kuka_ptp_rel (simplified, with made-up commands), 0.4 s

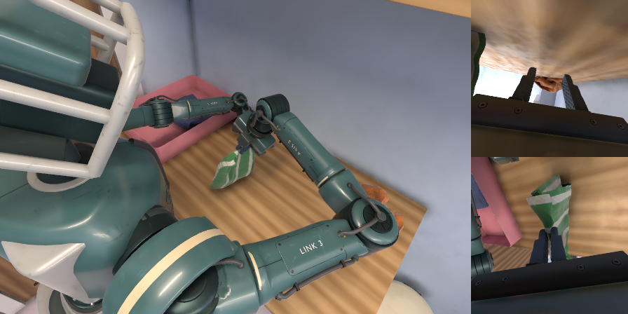R joints 83 27 -76 105 -88 77 76, 425 16 949, 1 43 -90, 0 -90 -43, 7. L joints 64 15 -63 37 -65 71 93, 608 45 805, -3 -81 -58, 100 -3 0, 45. Torso joints 331. Base. Camera 19 -340 1475, 50 47 -72, 70 -72 2

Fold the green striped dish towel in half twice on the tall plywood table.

R: PTP_REL {A1 -2.45, A2 6.69, A3 0.86, A4 3.21, A5 0.87, A6 -0.94, A7 -3.95}
R: GRIP(4.0)
L: PTP_REL {A1 0.00, A2 -0.02, A3 0.01, A4 -0.07, A5 0.01, A6 0.03, A7 -0.05}
